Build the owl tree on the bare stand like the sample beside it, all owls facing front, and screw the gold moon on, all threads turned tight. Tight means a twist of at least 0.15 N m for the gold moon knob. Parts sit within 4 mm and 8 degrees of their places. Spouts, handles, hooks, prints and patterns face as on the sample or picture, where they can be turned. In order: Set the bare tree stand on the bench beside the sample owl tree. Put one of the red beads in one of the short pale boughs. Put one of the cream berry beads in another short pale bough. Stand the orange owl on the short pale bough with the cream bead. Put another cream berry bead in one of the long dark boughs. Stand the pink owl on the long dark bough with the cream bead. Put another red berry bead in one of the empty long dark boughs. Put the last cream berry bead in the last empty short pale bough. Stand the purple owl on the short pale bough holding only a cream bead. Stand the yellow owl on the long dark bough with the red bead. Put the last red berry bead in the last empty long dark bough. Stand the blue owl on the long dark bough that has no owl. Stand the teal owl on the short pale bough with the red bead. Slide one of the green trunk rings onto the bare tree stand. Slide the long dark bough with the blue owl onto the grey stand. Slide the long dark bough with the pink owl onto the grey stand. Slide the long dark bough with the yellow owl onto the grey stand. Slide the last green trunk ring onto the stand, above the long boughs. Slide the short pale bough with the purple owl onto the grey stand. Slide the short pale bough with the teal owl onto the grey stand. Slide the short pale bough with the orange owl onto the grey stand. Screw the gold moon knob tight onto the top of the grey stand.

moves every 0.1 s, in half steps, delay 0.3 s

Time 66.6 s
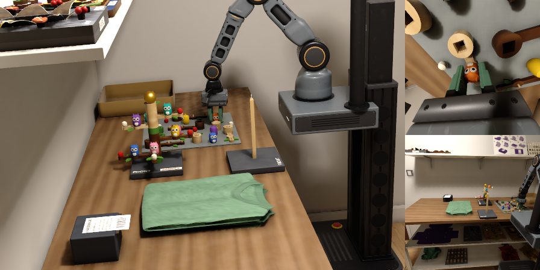C520 R498681800500600500401500516026e544560798

hold
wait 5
R496462501
R484428501500498500500
R447432502500490500500
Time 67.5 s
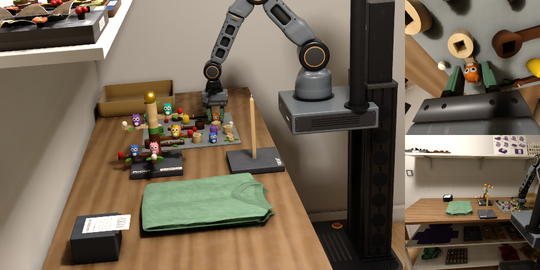C520 R498681800500600500401500516037e544559798

R405460501500482500493
R381492504500472500500
R377516504500464500500
R374526503500458500500
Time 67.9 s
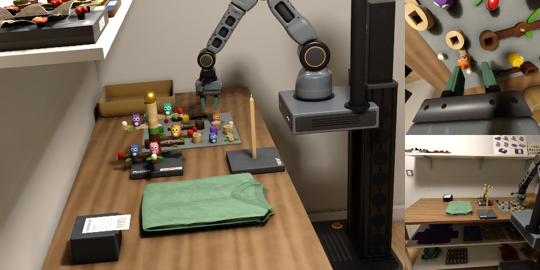C520 R490669800500600500401500511037e548556798

R376528502500458500500
R387524502500464502500
R397522503500472502500
R423518502500482502500
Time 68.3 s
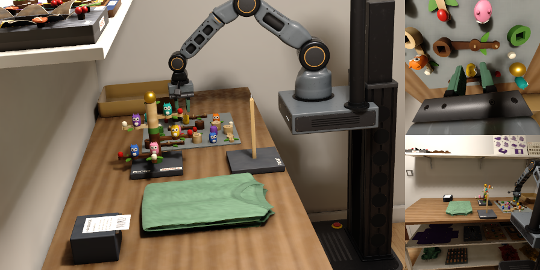C520 R460672801501600500402501480030e529574798

R452512503500490502500
R478506502
hold
hold
